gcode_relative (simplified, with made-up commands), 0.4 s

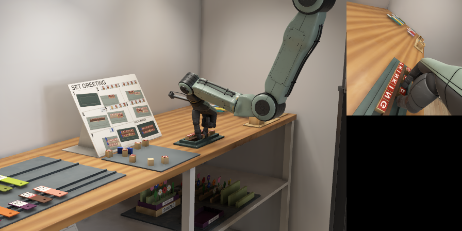R 406 -399 886, -1 0 -100, -61 -79 0, 12, tips 19 34 148, 21 77 150, 9 53 79, -13 50 71. Base. Camera 586 1801 1419, -3 -98 -20, -100 2 1

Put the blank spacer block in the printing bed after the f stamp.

G91 G1 X-0.1 Y0.0 Z6.1 A0.0 B0.0 C0.0 S10.9
M100 (middle) 0.0 -3.0 5.5
M100 (ring) 0.1 -0.5 5.5
